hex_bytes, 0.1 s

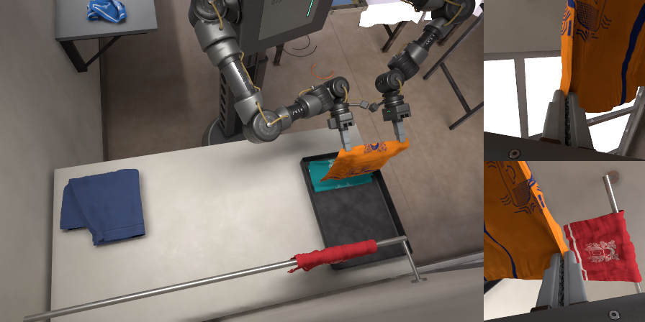R 433 962 483, 26 43 -87, -7 -89 -46, 2. L 635 961 525, 26 43 -86, 6 89 46, 2. Base. Camera 2089, 6 91 40, 100 -7 0

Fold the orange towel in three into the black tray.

800800800800800800FEF800800800800800800FFF800800800
